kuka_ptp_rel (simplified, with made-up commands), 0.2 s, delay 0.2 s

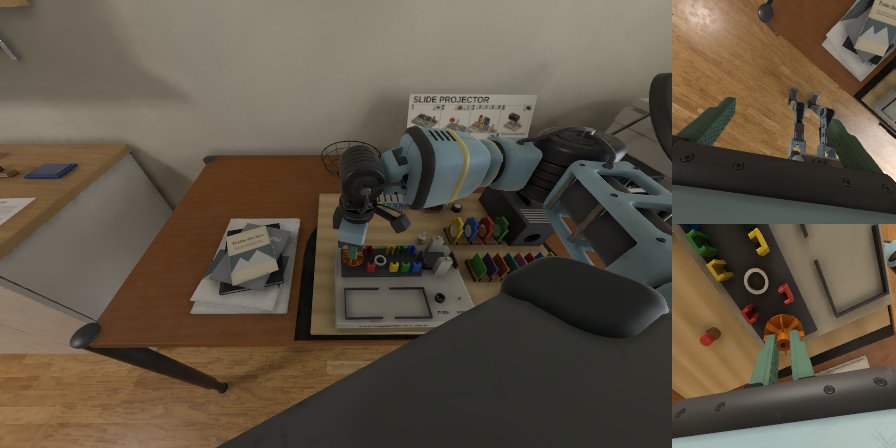R joints 111 47 -92 117 -95 87 19, 443 -195 100, 1 0 -100, -78 63 -1, 15. L joints 150 57 -85 107 -60 115 -123, 397 304 401, 0 0 -100, 0 -100 0, 110. Torso joints 417. Base. Head -24 47. Camera 180 -33 518, 62 -28 -73, -41 -91 0

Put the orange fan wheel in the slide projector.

R: PTP_REL {A1 -0.64, A2 -0.13, A3 -0.31, A4 -0.28, A5 -0.72, A6 -0.50, A7 -0.07}
R: GRIP(8.2)
L: PTP_REL {A1 -0.03, A2 -0.01, A3 -0.02, A4 -0.05, A5 -0.04, A6 -0.01, A7 -0.05}
